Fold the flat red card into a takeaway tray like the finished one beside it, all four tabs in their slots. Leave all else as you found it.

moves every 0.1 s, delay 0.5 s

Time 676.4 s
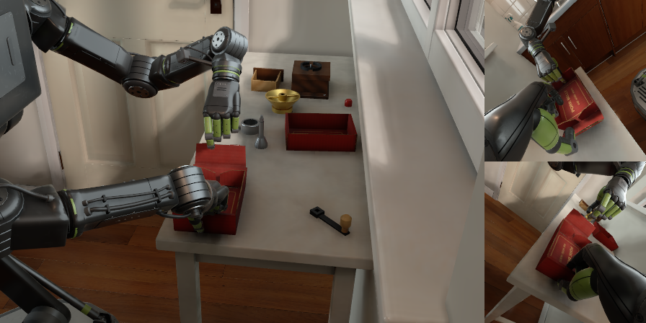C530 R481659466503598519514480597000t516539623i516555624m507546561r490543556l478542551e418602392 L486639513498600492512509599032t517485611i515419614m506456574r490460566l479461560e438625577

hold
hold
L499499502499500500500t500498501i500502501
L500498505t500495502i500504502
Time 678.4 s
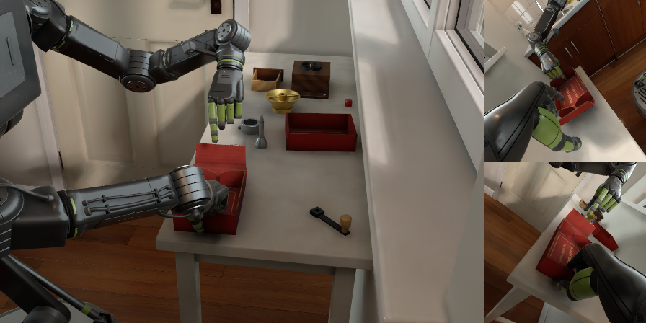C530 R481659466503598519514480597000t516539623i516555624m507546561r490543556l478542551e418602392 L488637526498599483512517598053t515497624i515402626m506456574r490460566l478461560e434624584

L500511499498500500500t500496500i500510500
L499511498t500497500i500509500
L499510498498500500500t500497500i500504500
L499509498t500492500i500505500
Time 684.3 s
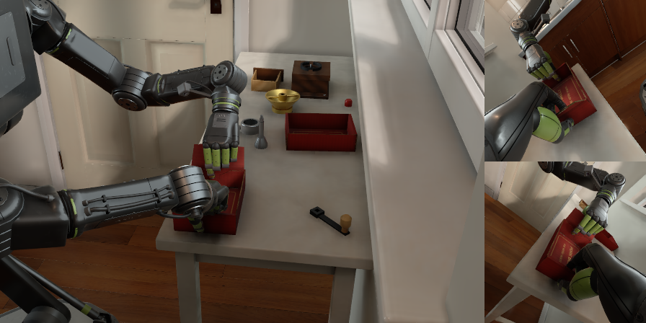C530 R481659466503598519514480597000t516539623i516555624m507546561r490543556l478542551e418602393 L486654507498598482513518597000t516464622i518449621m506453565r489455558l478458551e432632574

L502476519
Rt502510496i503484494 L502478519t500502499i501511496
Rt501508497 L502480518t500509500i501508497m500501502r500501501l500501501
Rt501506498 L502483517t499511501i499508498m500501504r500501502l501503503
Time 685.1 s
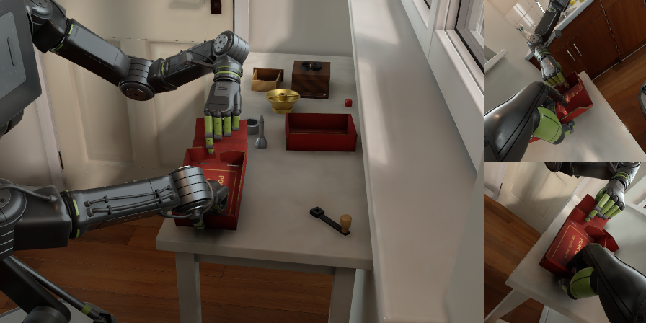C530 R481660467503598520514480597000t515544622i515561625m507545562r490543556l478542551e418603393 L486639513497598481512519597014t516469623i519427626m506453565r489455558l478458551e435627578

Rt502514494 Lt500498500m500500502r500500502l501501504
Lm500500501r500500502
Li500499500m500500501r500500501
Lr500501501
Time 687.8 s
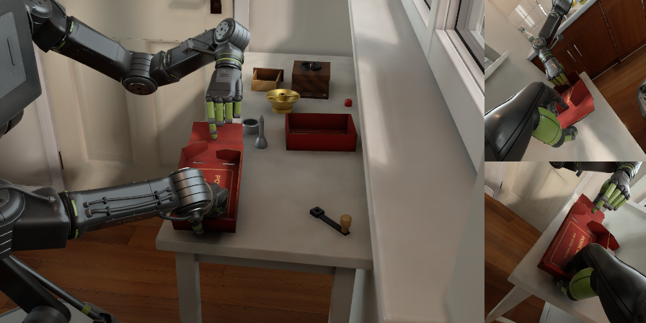C530 R481660466503598519514481597000t516539623i517555623m507545562r490543556l478542551e418603393 L487634519497598481512519597022t515479624i515427625m506456574r490459566l479461559e436624581

hold
hold
hold
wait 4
R499502500t502509497i501494498 L500499500
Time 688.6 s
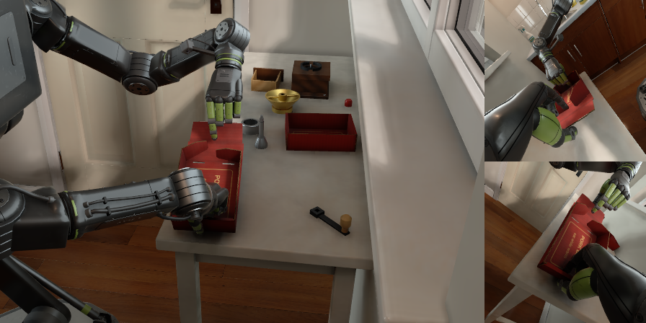C530 R481660466503598519514481597000t516539623i517555623m507545562r490543556l478542551e418603393 L487634519497598481512519597022t515479624i515427625m506456574r490459566l479461559e436624581

R499499501t500501500i500499500 L501501501
R500496502t500499500i500501500 L502507504
R500494502t500499500 L502513506
R500494501 L502518507
L501521507
L500523506
L500524505
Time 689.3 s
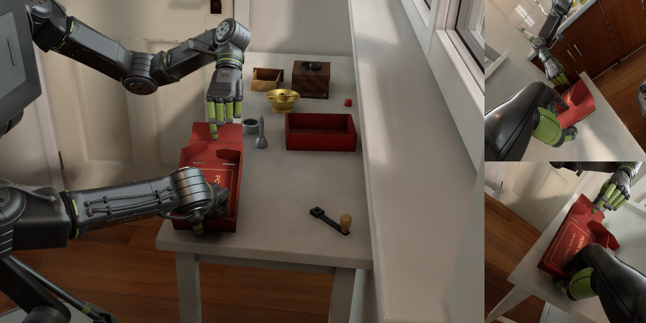C530 R481660466502598519514481597000t516538623i517556624m507545563r490543556l478542551e418603393 L487634519497598481512519597022t515479624i515427625m506456574r490459566l479461559e436624581

Rt500502499 L499522503
Rm500500499 L499520503t500502500i500498500
Ri500499500 L499514506501500500500
Rt499498500i498502502m500498512r500497510l501497508 L500508510503500500500t500505500i500495500
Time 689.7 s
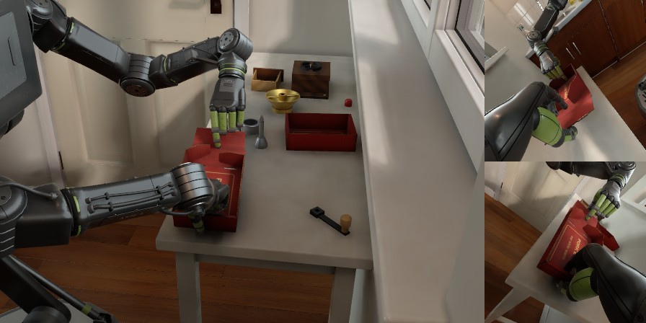C530 R481659466502598519514481597000t516536624i517557623m507545563r490543556l478542551e418602393 L489642522497598481512519597022t515479624i515427625m506456574r490459566l479461559e434626582

Rt499497501 L500503514505500499500t500504500
R499500500t500504500i499500500m500499510r500498508 L500499516506500499500t500505500i500495500
Rt501513496i502490496m499501501r500501499l500501500 L498495515507500499500
Rt502519493i503484493m500500497r500500497l501500497 L496492511509500499500t500505500i500495500
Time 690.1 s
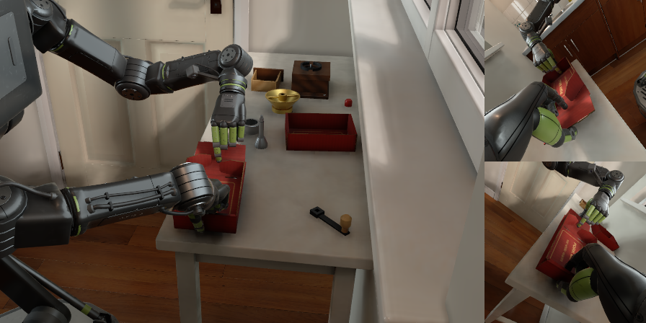C530 R481659466502598519514481597000t516536624i517557623m507545563r490543556l478542551e418602393 L489652524497598481512519597023t515480624i515427625m506456574r490459566l479461559e431629582

Rr500500497l501501497 L492491507510500499500
Rt501513495m500500497r500500497l501501498 L489490502509500499500t500505500i500495500
R498504500i502487495m500500497r500500497l500500498 L486492498508500499500t500504500
R498506500m500500497l500500498 L486494496507500499500t500505500i499496500
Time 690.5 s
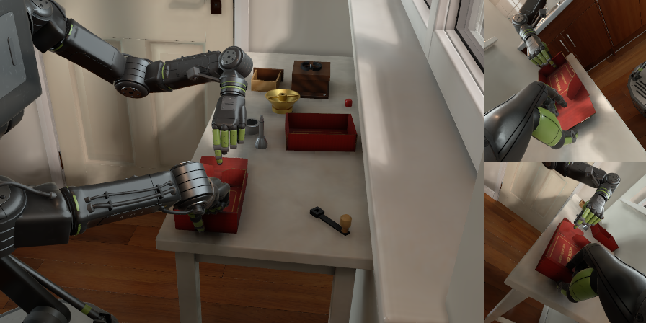C530 R481658466503598519514481597001t515535624i516559625m507543571r490540565l479539559e418602393 L490654530498599487512513598030t515484624i515422625m506456574r490459566l479461559e430628585

R499509499m500500497r500500497l500500498 L488497495506500500500t500505500i499496500
R499511499 L491499495503500500500i500496500
Rm500501498r500501497l500501498 Li500498500
L499500499
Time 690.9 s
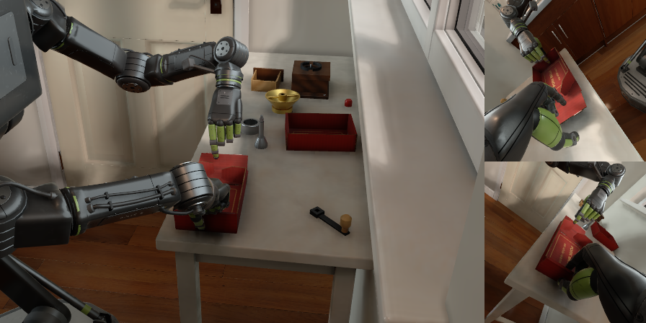C530 R481658466503598519514481597000t516541623i516557624m507543568r490540562l479540556e418602393 L487651533500600500512500599038t515489624i515417625m506456574r490459566l479461559e430625588

R498510500
Rt501513495m500500499r499501499l500501499
hold
hold
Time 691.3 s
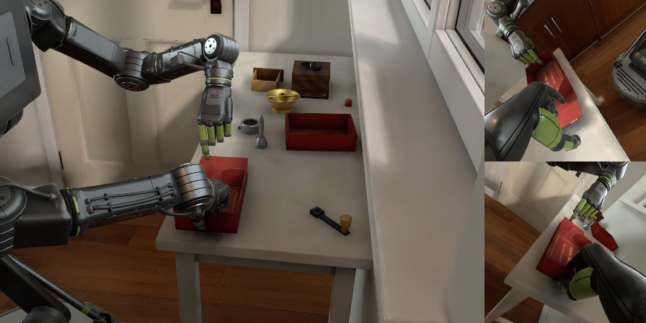C530 R481659466503598519514481597000t516541622i516557624m507544565r490540559l479540553e419602393 L482650532501600509512491599046t515495624i515412625m506456574r490459566l479461559e430625588

Rr500502499 L500499501
hold
hold
hold
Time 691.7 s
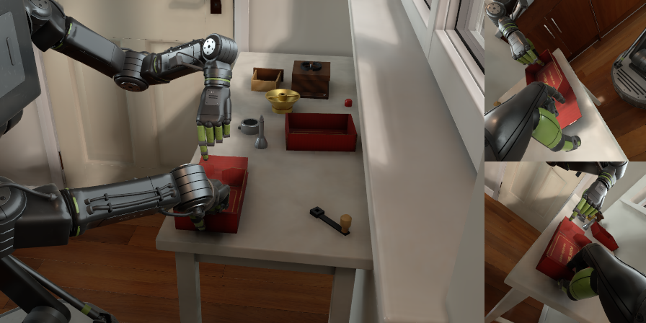C530 R481659466503598519514481597000t516541622i516557624m507545564r490541557l478541552e419603393 L481650532501600509512491599047t515496624i515411625m506456574r490459566l479461559e430626588

Li500499500
Lt500504500i500495500
Lt500510500i500489500
Lt500514499i500488499
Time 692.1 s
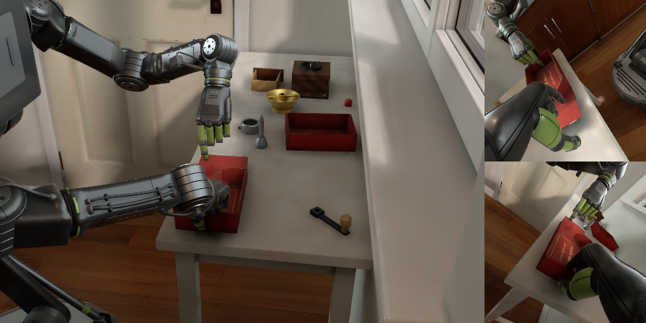C530 R481659466503598519514481597000t516541622i516557624m507546563r490543556l478542551e419603393 L481650532501600508512492599047t515496624i515411625m506456574r490459566l479461559e430626588

Lt500513498i500489498
Lt500508499
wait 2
Li501499500
hold
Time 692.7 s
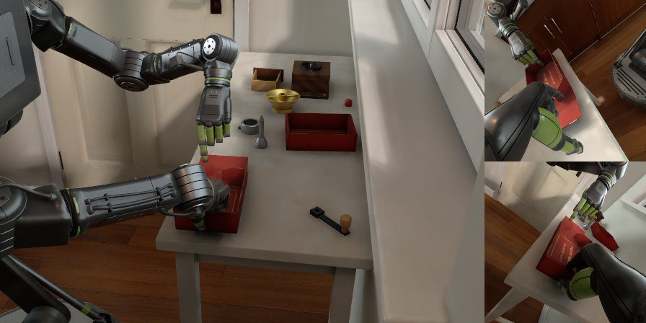C530 R481659466503598519514481597000t516541622i516557624m507546563r490543556l478542551e419603393 L481650532501600508512492599064t515507624i515400625m506456574r490459566l479461559e430626589

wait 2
L504494499500500498500t500498501i499503501
L508489499500500497500t500495501i499505501
L513488498500500496500t500489503i500506502m500500499
L517491497500500496500t500496501i500503501m500501500
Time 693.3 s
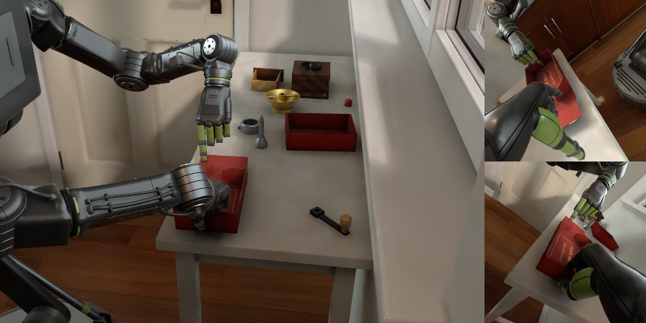C530 R481659466503598519514481597000t516541622i516557624m507546563r490543556l478542551e419603393 L481650532501600508512492599072t515512623i515394624m506456574r490459566l479461559e430626589

L520495495500501496500t500495502i500507502
L521499495500501497500t500490502i500515503m500500497r500500498l500499498
L522500496499500497500t500498499i500502499m500499500r500500501l500500501
L522500496499500496500t500501499l500500501
